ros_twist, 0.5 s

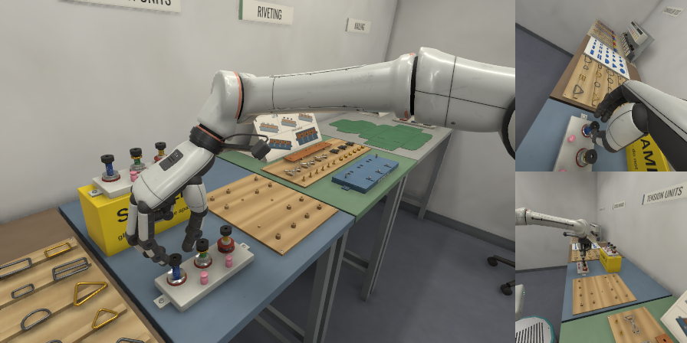R 670 47 87, 0 0 -100, 53 85 0, 26, tips 22 42 176, 33 89 178, 9 90 177, -14 57 93, -30 55 84. Camera 369 363 441, 37 -83 -42, -90 -43 5

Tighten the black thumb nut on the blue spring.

twist: {linear: {x: 0.000, y: 0.000, z: -0.034}, angular: {x: 0.00, y: 0.00, z: 0.00}}
gripper: {position: 0.029}
thumb: {thumb_x: 0.000, thumb_y: -0.010, thumb_z: 0.002}
index: {index_x: 0.002, index_y: 0.008, index_z: 0.002}
middle: {middle_x: 0.000, middle_y: 0.009, middle_z: 0.002}
ring: {ring_x: 0.000, ring_y: 0.000, ring_z: 0.007}
little: {little_x: 0.000, little_y: -0.002, little_z: 0.004}
